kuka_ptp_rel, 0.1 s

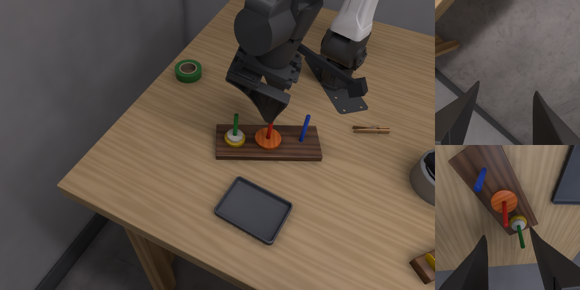R joints 34 -7 113 67 104 65, 271 -161 109, 24 -13 -96, 52 85 1, 60. L joints 0 26 75 80 89 -1, 397 296 110, -2 -1 -100, 2 100 -2, 75. Camera 469 224 534, -15 -60 -79, -97 24 1

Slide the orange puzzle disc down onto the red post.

R: PTP_REL {A1 0.00, A2 -1.41, A3 -0.14, A4 2.04, A5 -0.01, A6 -0.08}
